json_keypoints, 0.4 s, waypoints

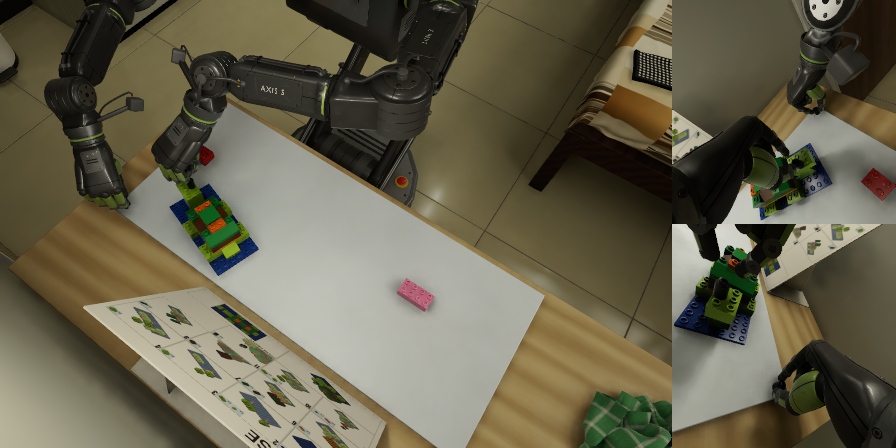R 646 -138 30, 1 0 -100, 62 78 0, 4, tips 15 32 124, 16 58 126, 7 44 69, -10 40 61, -21 40 55. L 553 -24 125, 0 1 -100, -96 28 0, 5, tips 15 -32 125, 15 -61 126, 6 -44 74, -10 -40 66, -22 -39 59. Base. Camera 808 480 877, -39 -25 -89, -58 81 3
{"right": {"points": [645.7, -137.8, 150.4, 639.1, -147.0, 30.3, 653.8, -128.6, 30.4], "thumb": [14.8, 32.5, 124.1], "index": [15.8, 57.9, 125.6], "middle": [6.8, 44.1, 68.6], "ring": [-10.1, 40.5, 60.9], "little": [-20.8, 39.9, 54.6]}, "left": {"points": [553.0, -25.1, 244.5, 541.2, -20.8, 124.5, 565.2, -27.7, 124.5], "thumb": [15.4, -32.4, 124.7], "index": [15.3, -61.1, 125.8], "middle": [6.2, -43.8, 74.1], "ring": [-9.9, -40.3, 65.8], "little": [-21.6, -39.3, 59.2]}, "base": [0.0, 0.0, 0.000]}

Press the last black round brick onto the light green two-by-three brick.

{"right": {"points": [644.3, -135.1, 158.0, 638.8, -142.9, 38.0, 651.2, -127.2, 38.0], "thumb": [15.8, 39.1, 122.4], "index": [16.8, 51.9, 123.4], "middle": [6.8, 44.2, 64.6], "ring": [-10.1, 41.5, 58.0], "little": [-21.2, 40.6, 53.0]}, "left": {"points": [550.6, -17.6, 246.3, 538.8, -13.3, 126.3, 562.7, -20.1, 126.3], "thumb": [15.2, -32.5, 124.8], "index": [15.9, -60.9, 124.9], "middle": [6.1, -43.8, 74.0], "ring": [-9.9, -40.4, 66.0], "little": [-21.3, -39.3, 59.8]}}
